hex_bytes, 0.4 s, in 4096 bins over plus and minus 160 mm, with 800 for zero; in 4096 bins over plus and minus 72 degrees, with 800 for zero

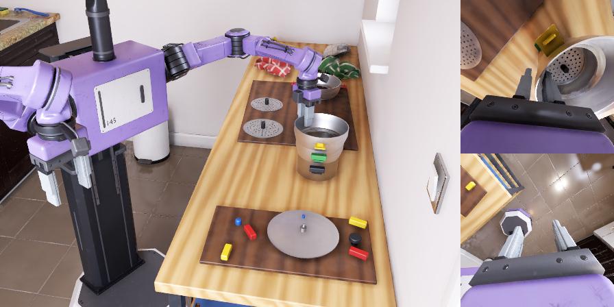R -305 514 713, 0 100 0, -59 0 -81, 60. L 258 718 1393, 4 100 -6, 49 -7 -87, 25. Base. Camera 871, 0 52 85, 100 0 0

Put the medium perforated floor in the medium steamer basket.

8008008008008008005BC8187AC538800800800BCA800800800
